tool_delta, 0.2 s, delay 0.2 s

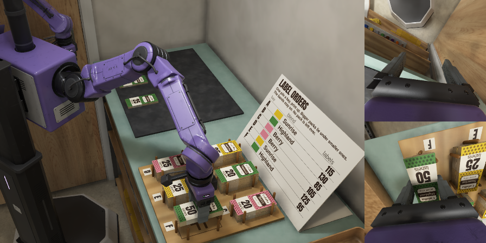R 45 884 732, 0 100 0, -33 0 94, 57. L -492 896 1523, 0 100 0, -64 0 77, 94. Base. Camera 1831, 0 62 79, 100 0 0

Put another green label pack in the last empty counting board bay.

R497501516500500500490 L500500500 B500500500
